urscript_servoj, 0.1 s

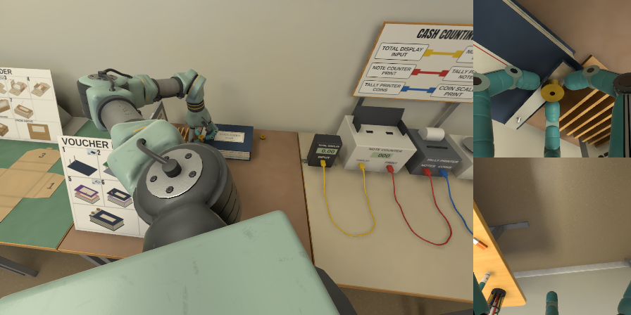R joints 38 106 -57 81 -101 89 105, 245 -707 199, 0 0 -100, 90 44 0, 142, tips 0 -101 134, 88 51 134, -88 50 134. L joints 102 117 -118 83 -118 86 167, 113 720 66, 0 0 -100, -72 -69 0, 32, tips 0 24 133, 21 -12 133, -21 -12 133. Torso joints 409. Base. Head 72 47. Camera 47 75 644, 21 64 -74, 95 -32 0
servoj([0.6627, 1.8445, -0.9989, 1.4138, -1.7563, 1.5474, 1.8295]) # right
rq_move(0) # right
set_thumb([0.000, -0.101, 0.134]) # right
set_index([0.088, 0.051, 0.134]) # right
set_middle([-0.088, 0.050, 0.134]) # right
servoj([1.7813, 2.0383, -2.0649, 1.4428, -2.0616, 1.4926, 2.9097]) # left
rq_move(198) # left
set_thumb([0.000, 0.024, 0.133]) # left
set_index([0.021, -0.012, 0.133]) # left
set_middle([-0.021, -0.012, 0.133]) # left
set_torso([0.409])
set_base([0.000, 0.000, 0.0000])
set_head([1.2480, 0.8255])

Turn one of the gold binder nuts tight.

set_index([0.087, 0.050, 0.134]) # right
servoj([1.7816, 2.0385, -2.0645, 1.4432, -2.0617, 1.4924, 2.9073]) # left
rq_move(213) # left
set_thumb([0.000, 0.018, 0.133]) # left
set_index([0.016, -0.010, 0.133]) # left
set_middle([-0.016, -0.010, 0.133]) # left
set_base([0.000, 0.000, -0.0003])
set_head([1.2453, 0.8255])
